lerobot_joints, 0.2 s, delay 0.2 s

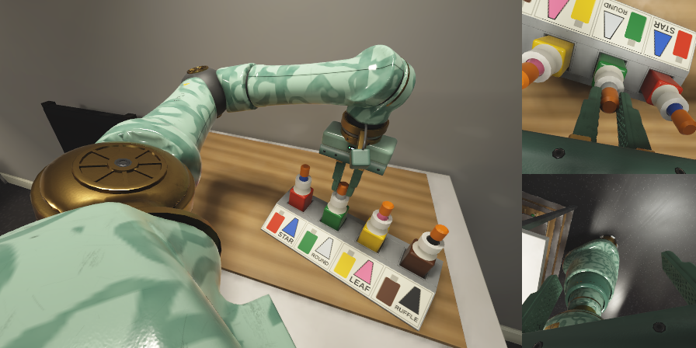R joints 144 70 -113 123 -109 122 -158, 366 -320 267, 0 1 -100, -22 -98 -1, 110. L joints 81 66 -64 120 135 -129 -50, 413 311 153, 0 1 -100, -51 86 1, 18. Torso joints 314. Base. Head 63 42. Camera 112 74 497, 33 66 -67, 89 -45 0
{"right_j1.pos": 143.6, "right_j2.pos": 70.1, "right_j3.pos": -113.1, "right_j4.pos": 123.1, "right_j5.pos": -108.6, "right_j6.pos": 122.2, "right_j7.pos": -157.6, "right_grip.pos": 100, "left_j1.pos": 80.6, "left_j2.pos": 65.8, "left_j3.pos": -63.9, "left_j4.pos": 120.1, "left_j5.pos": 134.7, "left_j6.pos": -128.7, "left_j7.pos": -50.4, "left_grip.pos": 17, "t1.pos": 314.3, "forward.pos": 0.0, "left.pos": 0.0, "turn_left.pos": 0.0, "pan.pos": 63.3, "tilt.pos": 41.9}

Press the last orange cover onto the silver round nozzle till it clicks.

{"right_j1.pos": 143.6, "right_j2.pos": 70.1, "right_j3.pos": -113.1, "right_j4.pos": 123.1, "right_j5.pos": -108.6, "right_j6.pos": 122.3, "right_j7.pos": -157.6, "right_grip.pos": 100, "left_j1.pos": 82.3, "left_j2.pos": 65.6, "left_j3.pos": -64.4, "left_j4.pos": 119.9, "left_j5.pos": 136.8, "left_j6.pos": -129.9, "left_j7.pos": -49.2, "left_grip.pos": 0, "t1.pos": 314.4, "forward.pos": 0.0, "left.pos": 0.0, "turn_left.pos": 0.0, "pan.pos": 63.2, "tilt.pos": 41.9}
